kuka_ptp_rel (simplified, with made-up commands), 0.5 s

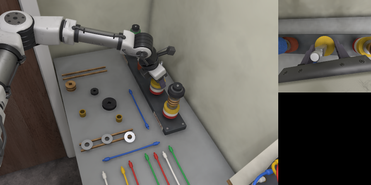R joints -45 97 98 98 -81 -61 141, 855 -65 900, 40 -14 -90, -32 -95 0, 56. Torso joints 631. Base. Camera 250 -369 1555, 57 36 -74, 61 -79 8

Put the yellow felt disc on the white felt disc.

PTP_REL {A1 0.08, A2 -0.28, A3 0.68, A4 -0.25, A5 0.24, A6 0.64, A7 0.06}
GRIP(72.2)
